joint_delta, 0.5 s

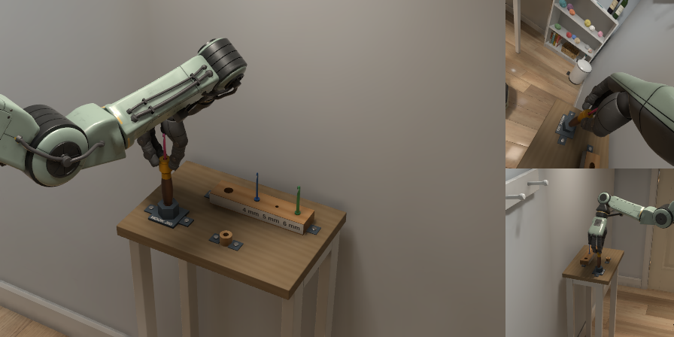R joints 25 40 59 37 -104 -94, 662 -139 140, -1 -1 -100, 23 97 -1, 16, tips 19 37 149, 31 72 150, 8 73 150, -14 49 73. Torso joints 712. Camera -495 -789 1044, 76 31 -58, 38 -92 1

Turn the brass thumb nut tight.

R498348763431659916485t502515496i498492497m500491496r500502496
